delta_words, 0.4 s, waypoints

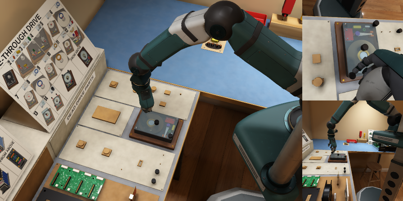R -35 1059 839, -23 80 55, 32 60 -74, 50, tips 15 3 124, 16 93 125, 6 44 74. Base. Camera 1145, 0 79 62, 100 0 0

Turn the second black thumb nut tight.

R right 18 near 2 cw 56 close 2t500500500i500495501m500500499 B500500500
